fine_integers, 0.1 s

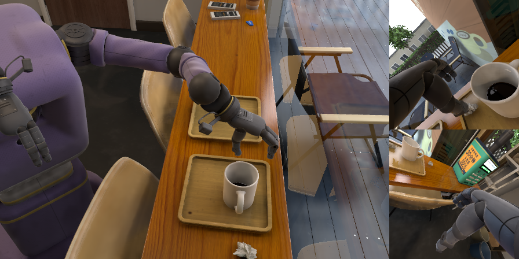R 462 8 204, 0 -1 -100, 100 0 0, 83, tips 17 -11 104, 26 92 107, 7 92 107. L 714 428 113, 16 11 -98, -75 -64 -19, 62, tips 17 -1 105, 26 -78 106, 7 -78 106. Camera 1066 -39 703, -58 46 -67, 63 78 0
46172,812,20363,22189,22216,-102,8260,1666,-1084,10422,2632,9177,10656,718,9177,10656,71398,42822,11326,-27000,12484,-1490,6166,1690,-121,10501,2632,-7847,10636,718,-7847,10636

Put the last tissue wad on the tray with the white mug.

46190,810,20358,22193,22222,-108,8260,1666,-1082,10422,2632,9174,10657,718,9174,10657,73675,40463,15249,-26504,12824,-1760,6216,1700,-58,10487,2632,-7835,10589,718,-7870,10636
